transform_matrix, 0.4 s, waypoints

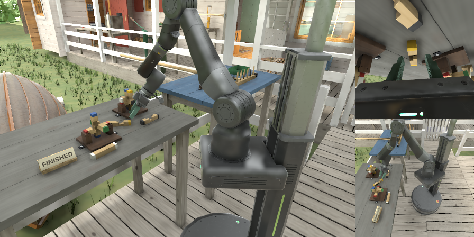R 515 -288 905, 58 16 -80, -26 97 0, 44. Base. Camera 231 778 1404, 4 -90 -44, -100 -5 0
matrix: -0.776 -0.256 0.577 0.515 -0.203 0.967 0.156 -0.288 -0.597 0.004 -0.802 0.905; gripper: 0.044
base: 0.000 0.000 0.000

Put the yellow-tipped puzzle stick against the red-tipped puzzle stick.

matrix: -0.770 -0.215 0.601 0.519 -0.171 0.977 0.131 -0.294 -0.615 -0.002 -0.789 0.891
